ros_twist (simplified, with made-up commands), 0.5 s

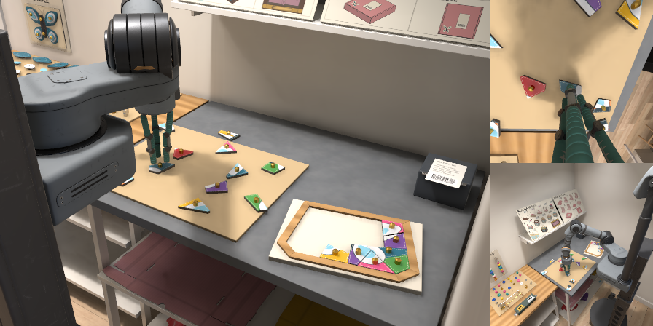R 463 165 48, -1 0 -100, -63 -77 1, 24. Base. Camera -350 -589 666, 74 45 -50, 52 -85 1

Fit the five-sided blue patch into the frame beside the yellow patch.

twist: {linear: {x: 0.000, y: 0.001, z: -0.031}, angular: {x: 0.01, y: -0.01, z: 0.00}}
gripper: {position: 0.024}
cmd_vel: {linear: {x: 0.000, y: 0.000}, angular: {z: 0.000}}
